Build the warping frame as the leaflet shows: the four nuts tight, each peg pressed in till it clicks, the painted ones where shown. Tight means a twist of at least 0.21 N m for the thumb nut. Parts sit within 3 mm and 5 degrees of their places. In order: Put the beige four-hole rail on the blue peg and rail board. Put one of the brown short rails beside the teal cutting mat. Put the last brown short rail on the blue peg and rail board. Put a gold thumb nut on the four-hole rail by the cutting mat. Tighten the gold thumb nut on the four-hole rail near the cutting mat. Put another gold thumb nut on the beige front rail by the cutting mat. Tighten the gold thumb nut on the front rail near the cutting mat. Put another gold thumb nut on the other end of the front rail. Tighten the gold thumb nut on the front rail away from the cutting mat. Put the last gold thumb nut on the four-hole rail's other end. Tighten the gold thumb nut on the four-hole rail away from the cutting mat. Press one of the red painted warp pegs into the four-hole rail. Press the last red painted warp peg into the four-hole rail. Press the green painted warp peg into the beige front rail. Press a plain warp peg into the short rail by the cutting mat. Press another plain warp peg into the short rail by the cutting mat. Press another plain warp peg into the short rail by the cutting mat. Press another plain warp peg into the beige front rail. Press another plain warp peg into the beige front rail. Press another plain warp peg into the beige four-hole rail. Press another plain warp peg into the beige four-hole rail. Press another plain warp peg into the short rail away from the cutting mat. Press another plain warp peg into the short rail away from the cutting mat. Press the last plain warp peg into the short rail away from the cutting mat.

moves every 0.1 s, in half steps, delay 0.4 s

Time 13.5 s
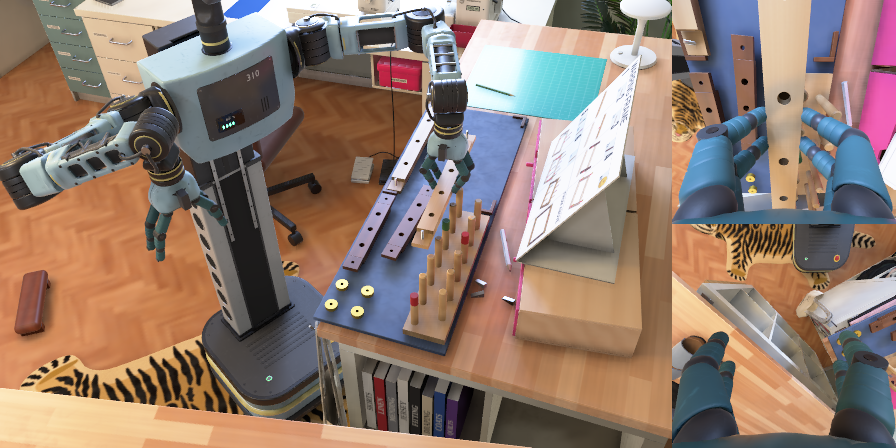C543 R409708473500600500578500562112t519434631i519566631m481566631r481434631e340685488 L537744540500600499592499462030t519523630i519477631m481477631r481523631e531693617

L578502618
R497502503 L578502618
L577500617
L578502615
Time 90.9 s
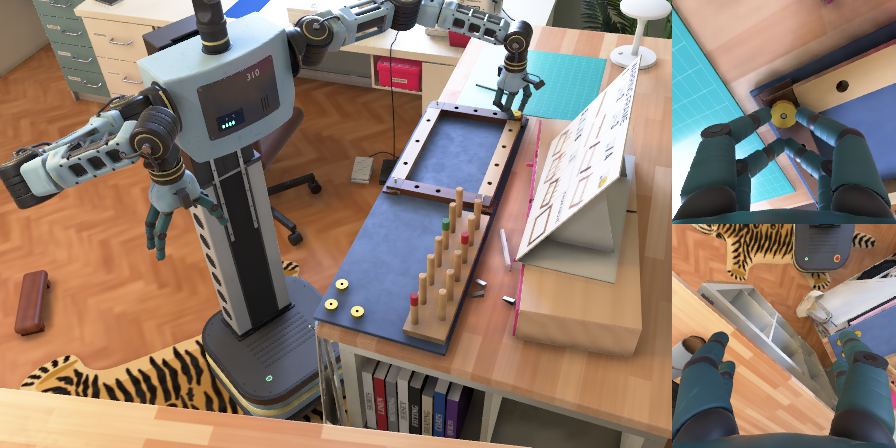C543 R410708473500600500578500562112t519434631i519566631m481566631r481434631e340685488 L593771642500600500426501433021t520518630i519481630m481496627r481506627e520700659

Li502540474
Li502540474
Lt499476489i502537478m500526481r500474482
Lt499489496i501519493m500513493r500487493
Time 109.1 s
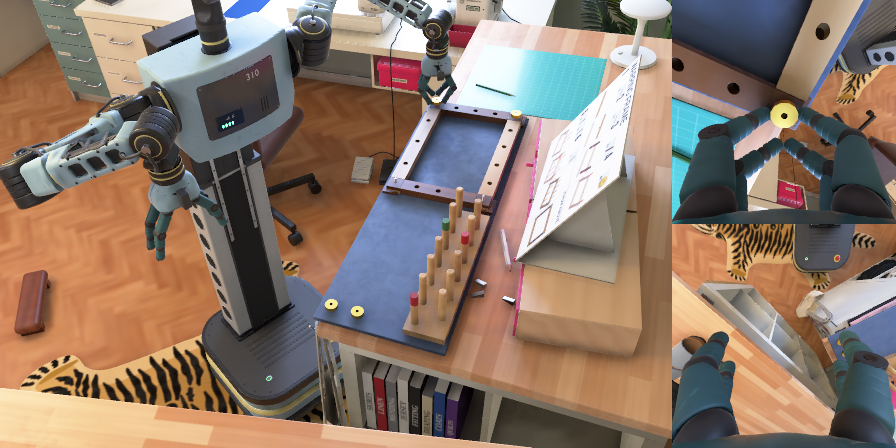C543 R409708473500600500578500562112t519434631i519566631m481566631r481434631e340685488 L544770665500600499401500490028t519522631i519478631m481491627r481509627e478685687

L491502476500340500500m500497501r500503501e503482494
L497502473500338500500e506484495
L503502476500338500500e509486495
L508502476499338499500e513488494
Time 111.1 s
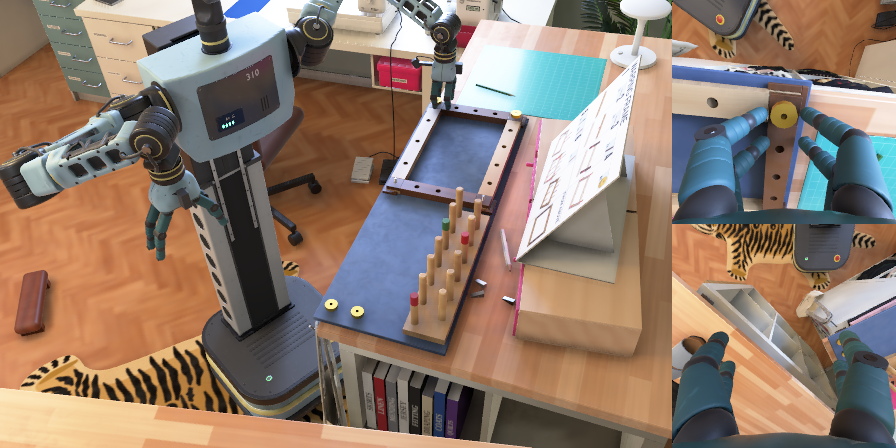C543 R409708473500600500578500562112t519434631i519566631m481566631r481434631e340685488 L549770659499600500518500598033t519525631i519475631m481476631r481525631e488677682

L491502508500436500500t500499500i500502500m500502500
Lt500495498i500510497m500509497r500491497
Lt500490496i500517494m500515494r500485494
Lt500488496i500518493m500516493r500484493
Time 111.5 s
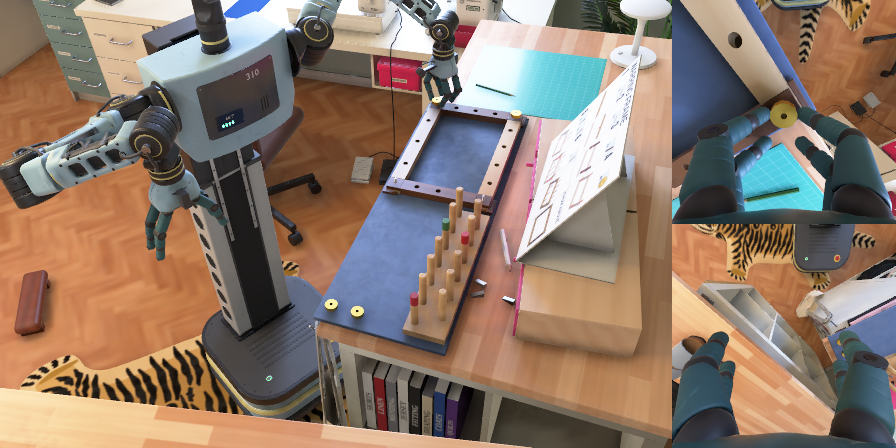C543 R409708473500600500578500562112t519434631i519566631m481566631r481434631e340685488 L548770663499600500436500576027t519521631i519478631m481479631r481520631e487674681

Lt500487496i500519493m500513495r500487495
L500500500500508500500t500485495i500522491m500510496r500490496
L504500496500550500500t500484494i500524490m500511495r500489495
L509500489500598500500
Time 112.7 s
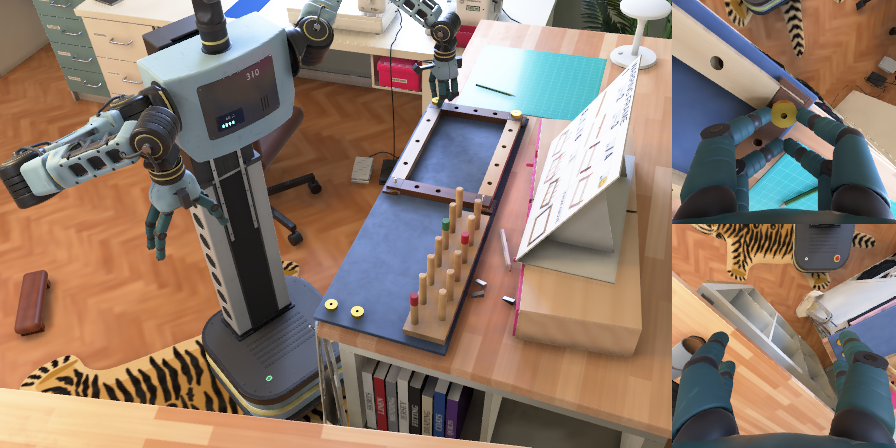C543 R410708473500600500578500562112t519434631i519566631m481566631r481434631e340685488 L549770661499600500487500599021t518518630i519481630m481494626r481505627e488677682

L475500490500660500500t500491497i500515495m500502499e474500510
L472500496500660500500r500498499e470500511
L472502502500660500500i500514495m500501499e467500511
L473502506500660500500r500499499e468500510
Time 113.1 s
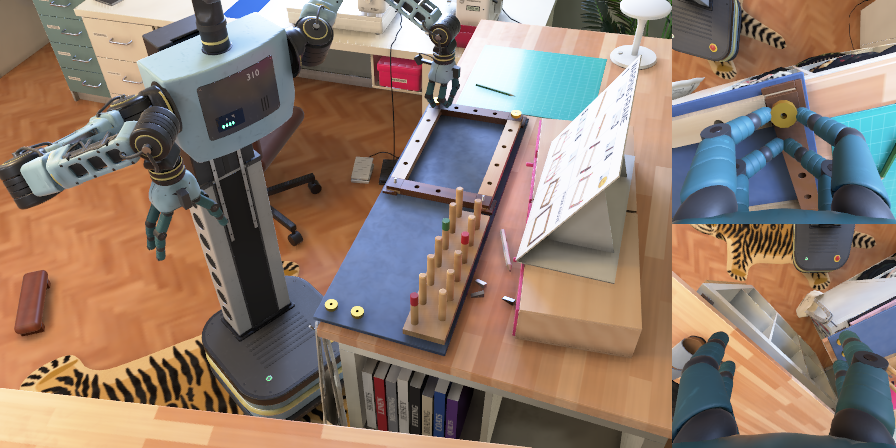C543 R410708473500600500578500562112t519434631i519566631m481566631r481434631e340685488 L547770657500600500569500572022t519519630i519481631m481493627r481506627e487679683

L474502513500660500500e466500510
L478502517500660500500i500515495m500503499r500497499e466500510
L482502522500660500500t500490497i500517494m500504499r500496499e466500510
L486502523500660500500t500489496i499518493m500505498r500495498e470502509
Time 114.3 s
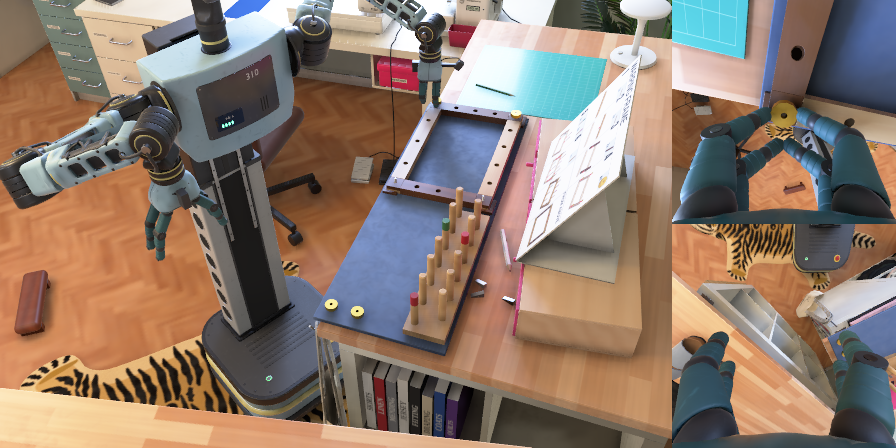C543 R409708473500600500578500562112t519434631i519566631m481566631r481434631e340685488 L539770662500600500471500404022t519519631i519481631m481493627r481506627e476682687

L517502504500614500500t500498499i500504499m500501500r500499500e506506500
L507502502500560500500t500501500i500499500m500499500r500501500
L494502500500480500500t500503500i500497500m500497500r500503500
L485502498500414500500t500505500i500495500m500495500r500505500e484486501
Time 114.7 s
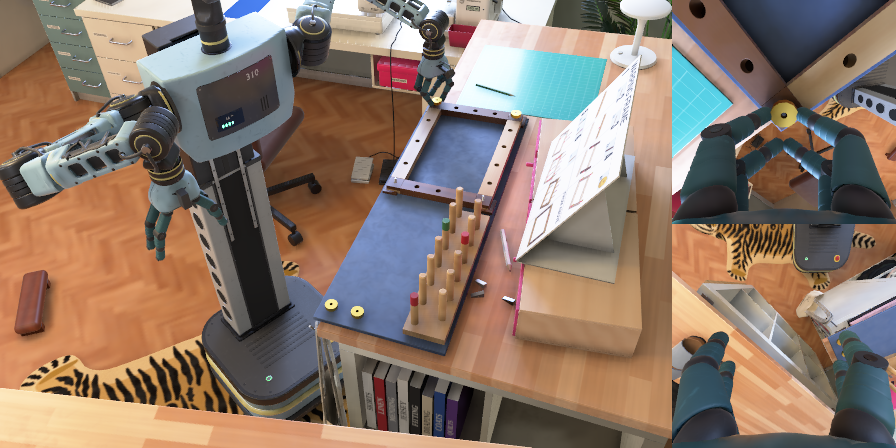C543 R409708473500600500578500562112t519434631i519566631m481566631r481434631e340685488 L542770665500600500407500463022t519519631i519481631m481493627r481506627e477684687

L478500496500370500500t500506500i500495500m500489502r500512502e477482502
L476500492500350500500t500502500i500498500m500488503r500513503e477484502
L477502486500342500500m500490503r500511503e483480499
L480502481500340500500m500493502r500508502e489478497
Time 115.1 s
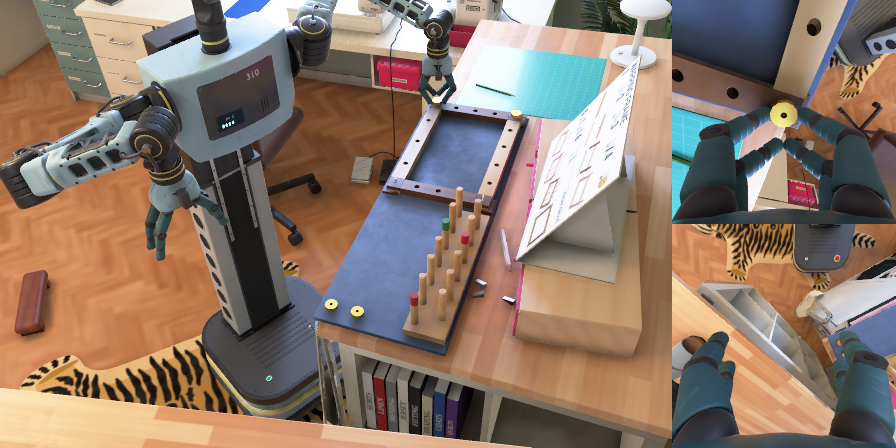C543 R410708473500600500578500562112t519434631i519566631m481566631r481434631e340685488 L544770665499600500400499504026t519521631i519479631m481491627r481507627e478686687

L485502478500338500500e496480496
L490502477500338500500m500497501e499482496
L497502476500340500500e504484496
L503502476500340500500e509486495
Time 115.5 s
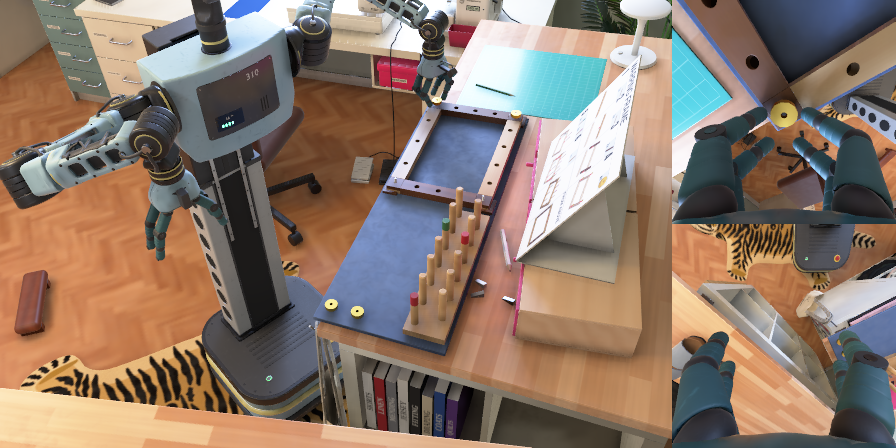C543 R409708473500600500578500562112t519434631i519566631m481566631r481434631e340685488 L541770664500600500425500434034t519525631i519475631m481480630r481520630e476683687

L508502476500340500500e513486494
L512502478500338500500e517490492
L516502482500338500500e522492491
L520502487500338500500e520492492
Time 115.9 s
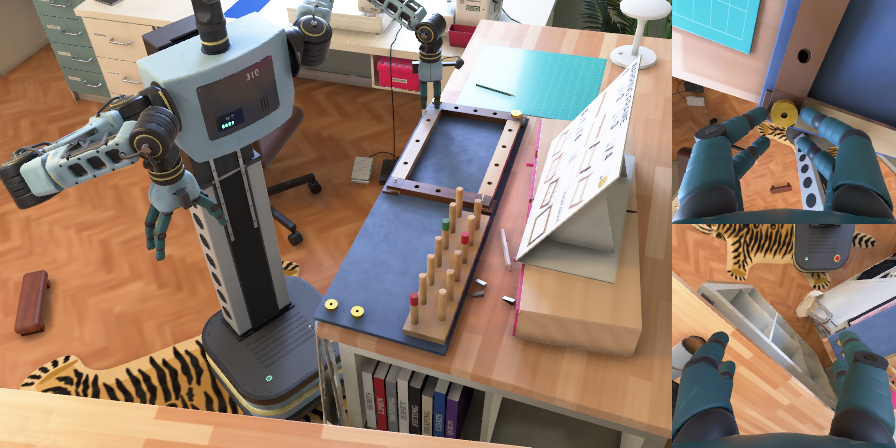C543 R409708473500600500578500562112t519434631i519566631m481566631r481434631e340685488 L539770660500600500504500400033t519524631i519475631m481476631r481524631e477681686

L523502493500340500500e522492491
L526502498500340500500e517492492
L524502503500340500500e515492492
L522502510500340500500e510490493
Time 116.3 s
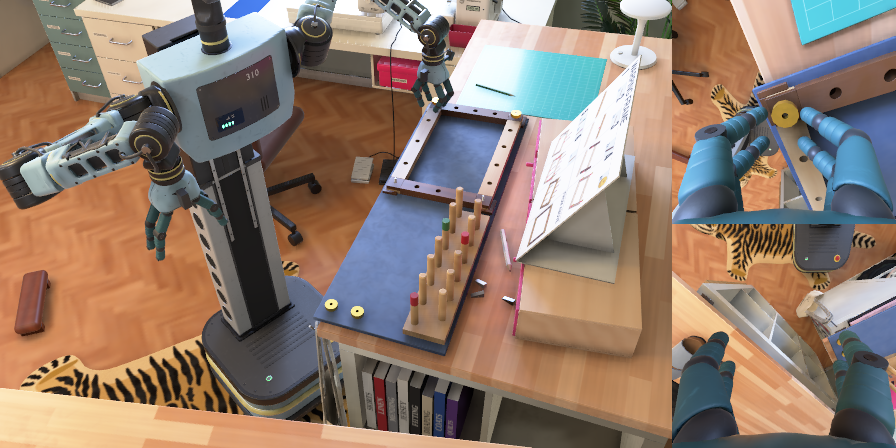C543 R409708473500600500578500562112t519434631i519566631m481566631r481434631e340685488 L541770657500600500581500441033t519524631i519475631m481476631r481524631e481680685

L519502515501340499500e510492493
L516502521501338499500e506488495
L512502522500338500500e502488496
L506502524500340500500
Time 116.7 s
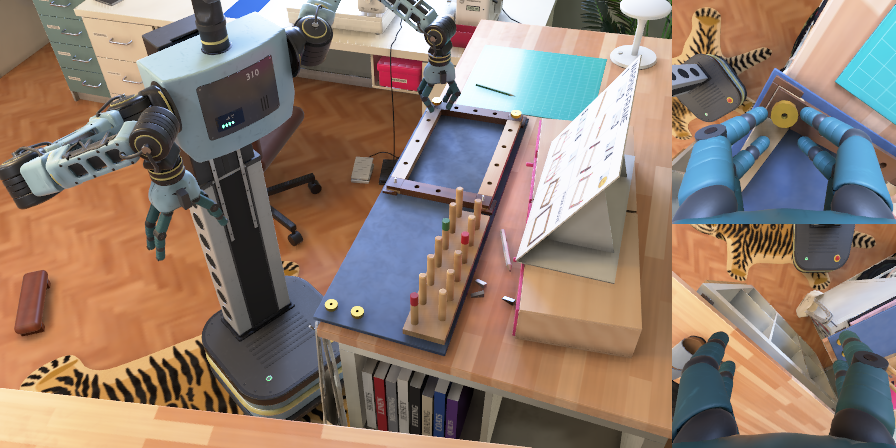C543 R409708473500600500578500562112t519434631i519566631m481566631r481434631e340685488 L545770656500600500597500526033t519524631i519475631m481476631r481524631e485679684

L502502526500340500500
L495502527500340500500t500496500i500505500m500505500r500496500e490476495
L489502526500340500500e487474495
L485500522500348500500t500496500i500505500m500505500e485472495
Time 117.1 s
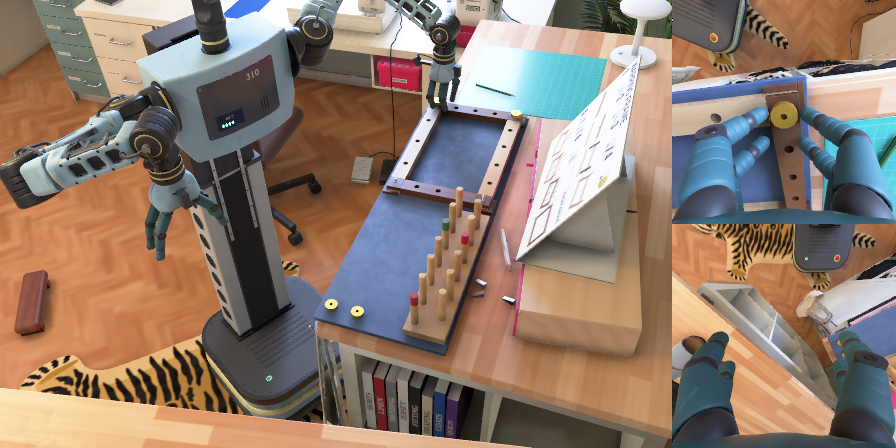C543 R409708473500600500578500562112t519434631i519566631m481566631r481434631e340685488 L548770658499600501540500592033t519524631i519475631m481476631r481524631e487678682

L488500516500388500500t500496500i500504500m500504500r500496500e486476497
Lt500495499i500509497m500508497r500492498
L496502504t500489496i500519493m500517493r500484494
Lt500484493i500526488m500523489r500478490
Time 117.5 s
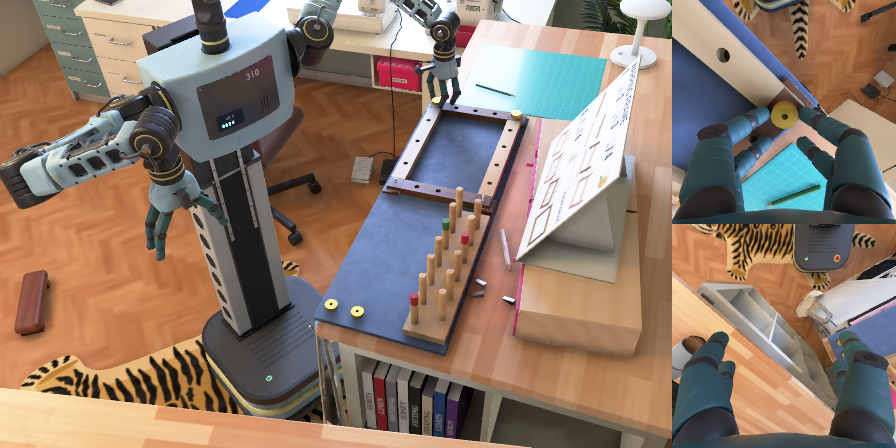C543 R410708473500600500578500562112t519434631i519566631m481566631r481434631e340685488 L548770662499600500454500589027t519522631i519478631m481479631r481522631e488675681

Lm500517492
Lt500483494i500527489m500512495r500488495
L499500499500508500500i500527488
L503500494500548500500t500484494
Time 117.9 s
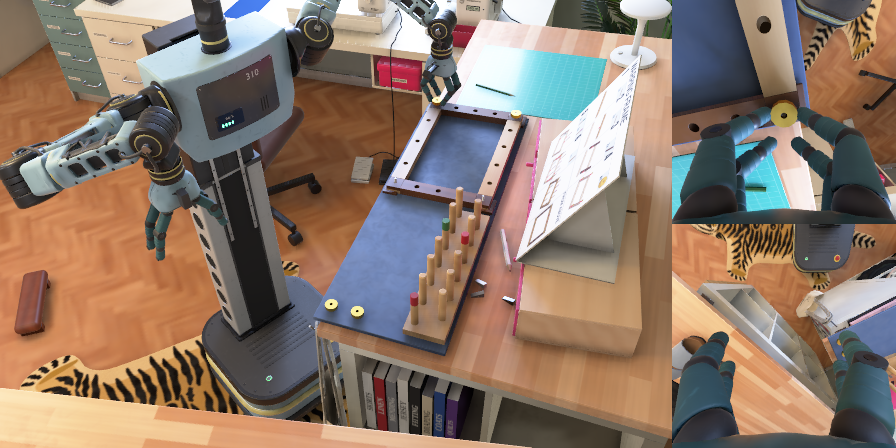C543 R409708473500600500578500562112t519434631i519566631m481566631r481434631e340685488 L547770664499600500418500557023t519519631i519481631m481487629r481513629e487673681

L509502489500596500500i500525489m500510495r500489495e497512506
L511502482500634500500t500486495i500523491m500507496r500492496e497518508
L508502479500652500500t500488496i500520492m500505497r500494497e497518508
L503502476500656500500t500489496i500519493m500504498r500496498e494514508
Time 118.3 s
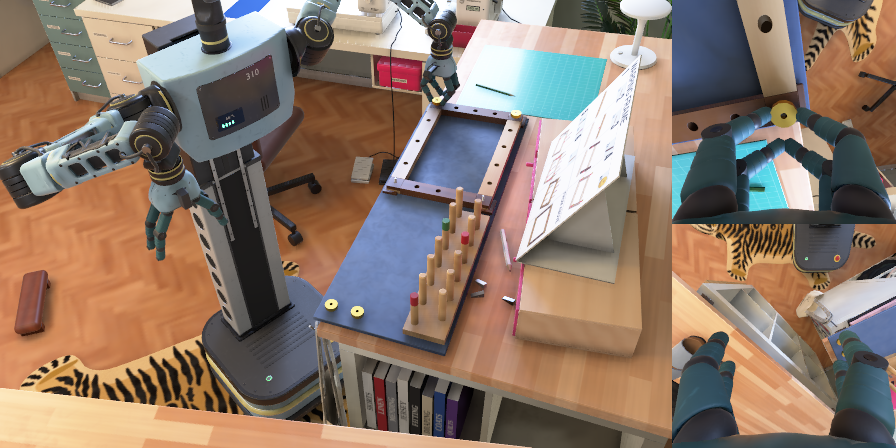C543 R409708473500600500578500562112t519434631i519566631m481566631r481434631e340685488 L547770664499600500418500557021t519518630i519481631m481495626r481506627e487673681

L498502474499658499500t500490497i500518494m500503499r500497499e493512507
L491502476499660499500i500517494m500503499e490510507
L487502477500660500500e485506508
L482502481501660499500m500502499r500497499e481504509
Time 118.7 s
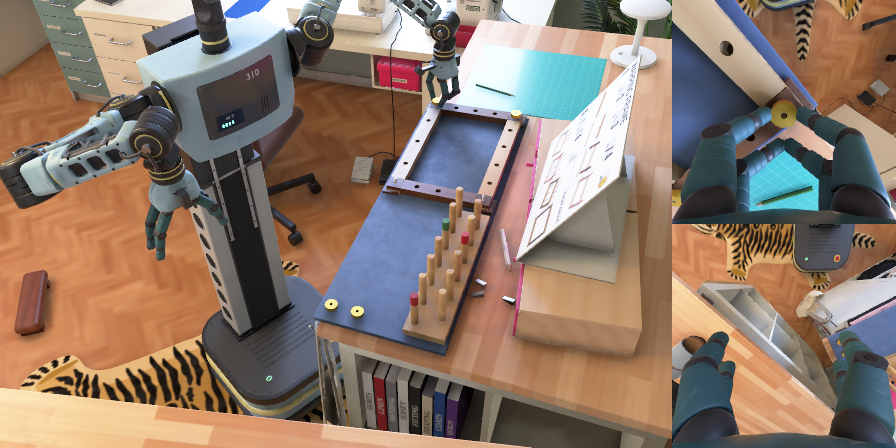C543 R410708473500600500578500562112t519434631i519566631m481566631r481434631e340685488 L548770662499600500456500590021t519519630i519481631m481495626r481507627e488676682

L478502485500660500500t500491497i500515494r500498499e478502509
L475502490500660500500i500515495m500501499r500499499e474500510
L472502496500660500500t500492498i500514496e471500510
L472502502500660500500m500501500e468498510
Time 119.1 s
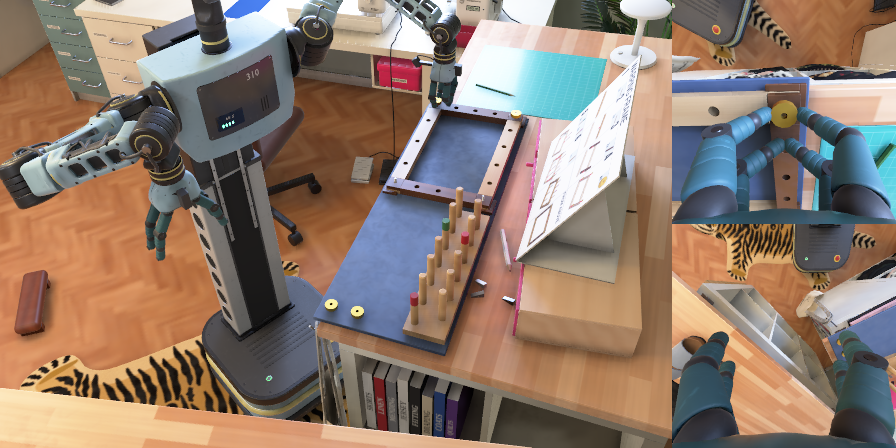C543 R409708473500600500578500562112t519434631i519566631m481566631r481434631e340685488 L548770658499600500551500586022t519519630i519481631m481494627r481507627e487679683

L473502506500660500500t500490497i500516494m500502499r500498499e464500511
L475502512500660500500e466500510
L478502517500660500500t500490497i500515494e466500510
L482502522500660500500t500491497i500514495m500501500r500499500e467500508
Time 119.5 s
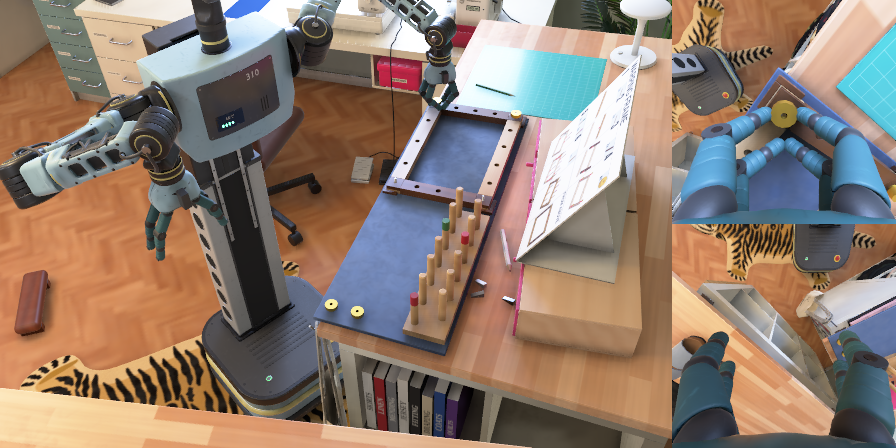C543 R409708473500600500578500562112t519434631i519566631m481566631r481434631e340685488 L545770656500600501599500514022t519519631i519481631m481494627r481508627e485680684

L486502523500660500500i500513495e471504507
L492502527500660500500e476506506
L497502527500660500500r500499500e478508506
L504502526500660500500t499492498i500513496m500500499e486508505
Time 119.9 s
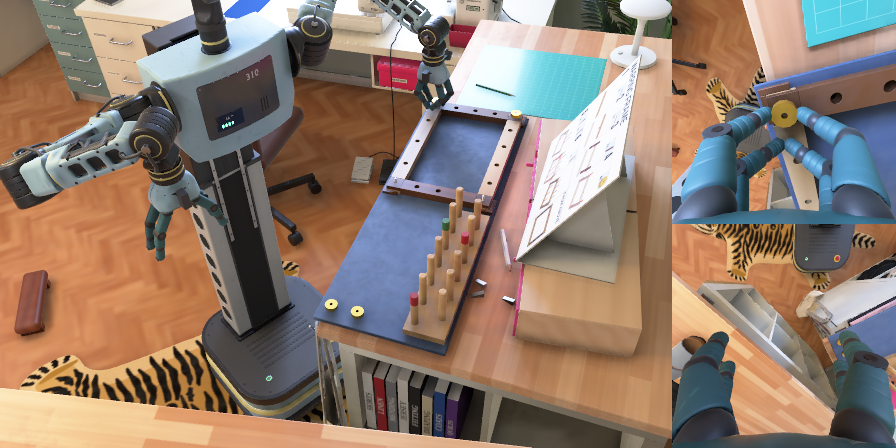C543 R409708473500600500578500562112t519434631i519566631m481566631r481434631e340685488 L541770657501600501573500432022t519519631i519481631m481494627r481508627e480680685

L509502524500660500500m500499500r500500499e488510505
L515502522500660500500i500512496r500501500e496512504
L519502518500660500500e504512502
L522502512500660500500i500513495m500501500r500499500e508512500
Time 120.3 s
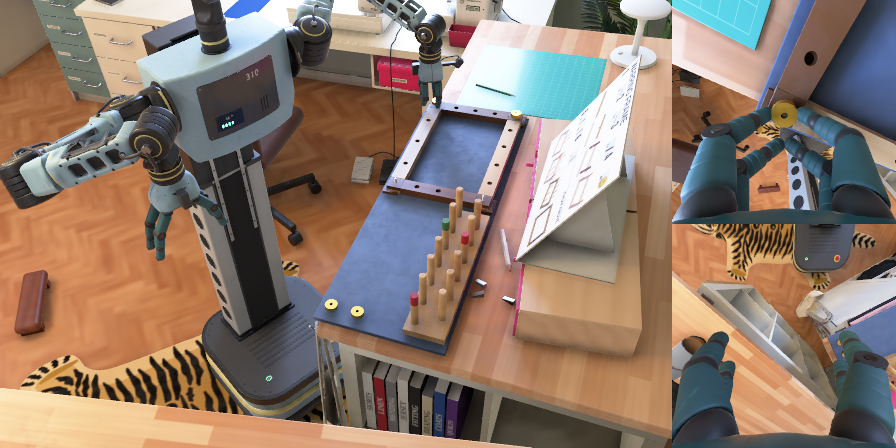C543 R409708473500600500578500562112t519434631i519566631m481566631r481434631e340685488 L539770661501600500493500400022t519519631i519481631m481494627r481508628e477681686

L522502507500654500500t500494498i500510497r500499500e513512499
L517502504500614500500t500498499i500503499m500501500e506508500
L507502502500560500500t500501500i500499500m500499500r500501500
L494502500501480499500t500503500i500497500m500496500r500504500
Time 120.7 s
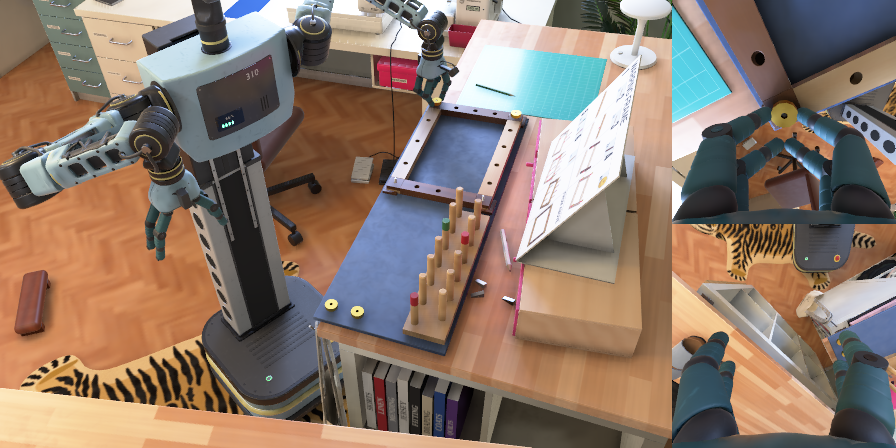C543 R409708473500600500578500562112t519434631i519566631m481566631r481434631e340685488 L541770664500600499418500442023t518520631i519481631m481493627r481509628e477684687

L483502499501414499500t500505500i500495500m500494500r500506500e484486501
L478502496500368500500t500505500i500495500m500488502r500511502e482482501
L476502492500350500500t500502500i500497500m500488503r500511503e482482501
L477502486500342500500i500499500m500490503r500509503e483480499
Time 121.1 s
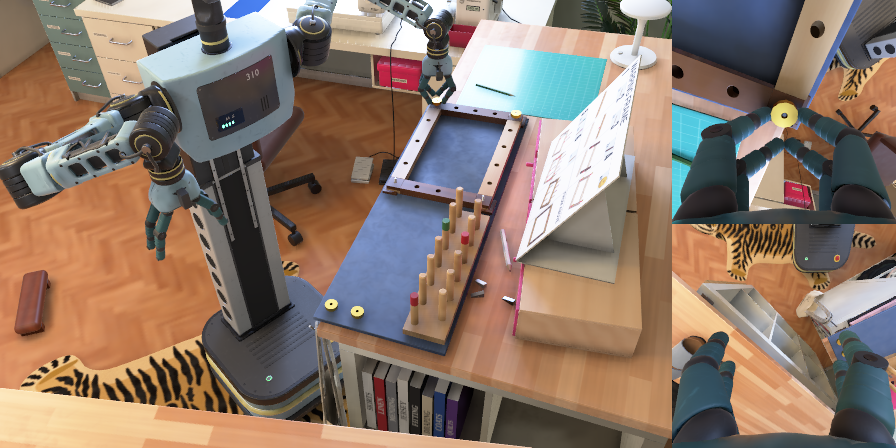C543 R409708473500600500578500562112t519434631i519566631m481566631r481434631e340685488 L544770665499600499400499507025t518521631i519480631m481493627r481508628e479686687

L481502482500340500500m500493502r500506502e487480498
L485502478500340500500r500504501e494482497
L490502477499340499500e500482494
L496502474499340499500e502484496
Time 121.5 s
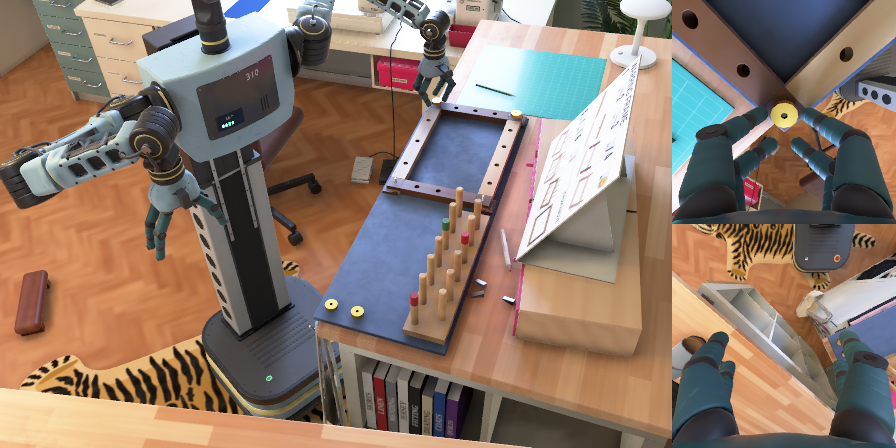C543 R409708473500600500578500562112t519434631i519566631m481566631r481434631e340685488 L542770664500600500413500451034t518526631i519475631m481483629r481518629e477684687

L503502476500338500500e509486495
L508502476500338500500m500499500e517488492
L512502478500338500500e516490494
L516502482500340500500e520492492
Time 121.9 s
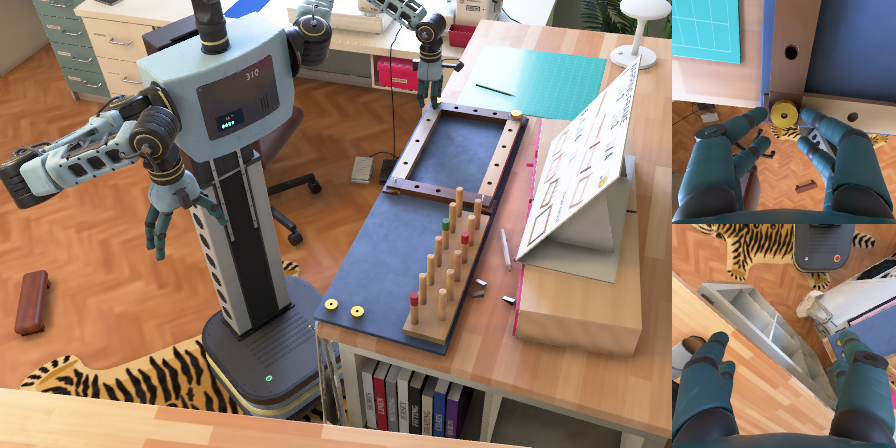C543 R409708473500600500578500562112t519434631i519566631m481566631r481434631e340685488 L539770661500600500482500402034t518525631i519475631m481477631r481524631e477682687

L520502487500340500500e520494492
L523502493500340500500e520494492
L526502498500338500500e519492491
L525502504499338499500e515492492
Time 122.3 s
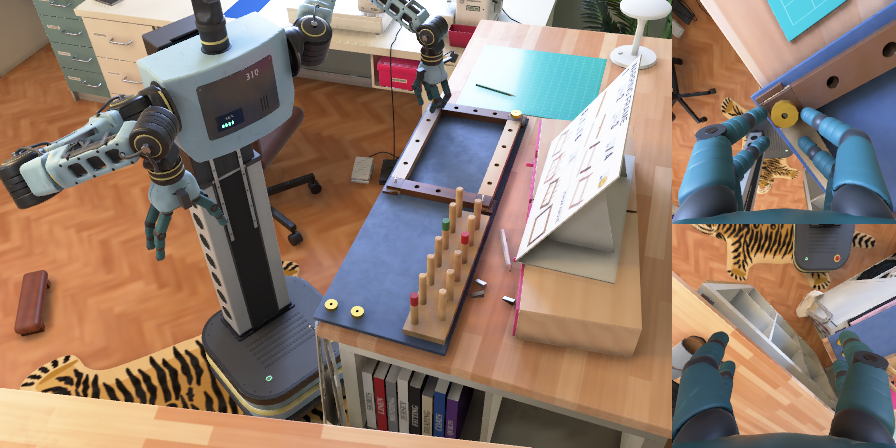C543 R409708473500600500578500562112t519434631i519566631m481566631r481434631e340685488 L540770658500600500557500418034t518525631i519475631m481476631r481524631e480680685

L522502510500340500500e515492492
L519502515500340500500e509492495
L516502521500340500500e506488495
L512502522500340500500e500484494
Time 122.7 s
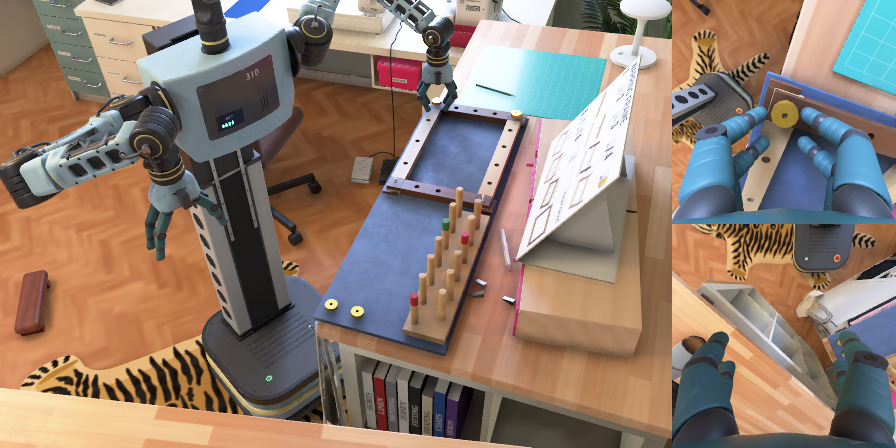C543 R409708473500600500578500562112t519434631i519566631m481566631r481434631e340685488 L544770656500600501600500504034t518525631i519475631m481476631r481524631e484680684

L506502524500340500500e497482494
L502502526500340500500e493480495
L495502527500338500500t500495500i500506500m500504500r500495500e490476495
L489502526500338500500e487472495
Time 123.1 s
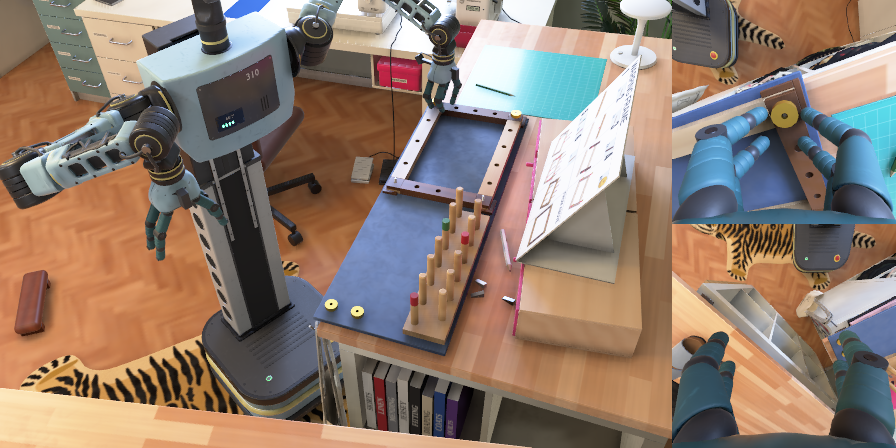C543 R409708473500600500578500562112t519434631i519566631m481566631r481434631e340685488 L548770658499600500559500581034t518525631i519475631m481476631r481524631e487679683

L485500522500348500500t500495500i500506500m500504500r500495500e486470494
L488500516500390500500t501500500i500504500m500504500r500497500e486476497
L491500508500438500500t500497499i500507498m500505499r500495499e490486498
Lt500490496i500517493m500514495r500486494
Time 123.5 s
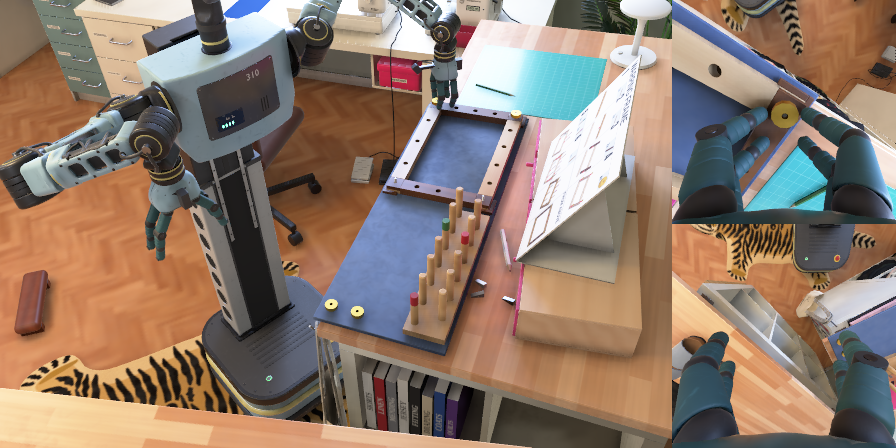C543 R409708473500600500578500562112t519434631i519566631m481566631r481434631e340685488 L549770661499600500474500597032t518524631i519476631m481476631r481523631e488677682

Lt500483494i500525489m500521491r500478490
Lt500483493i500525488m500519491r500480490
Lt500482494i500526488m500513494r500487494
L500500500500508500500
